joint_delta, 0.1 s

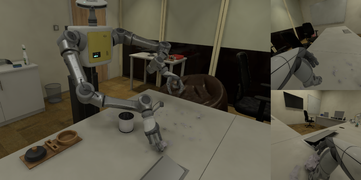R joints 42 22 -51 66 -4 -73 127, 804 -215 774, 46 14 -88, 44 -90 9, 73, tips 11 7 134, 26 101 136, 7 92 135, -11 44 72. L joints 63 49 -82 114 20 -79 135, 693 130 922, 31 -31 -90, -80 -59 -8, 38, tips 14 -23 134, 26 -78 135, 7 -78 135, -11 -44 71. Torso joints 730. Base. Camera 1160 -887 1365, -57 73 -37, 78 62 2

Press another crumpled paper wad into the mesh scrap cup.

R501496499489498508504483t502511500i500492499m500489500r500500500 L500500500500500500500501t500500500i500501500m500499500r500500500 B500500500
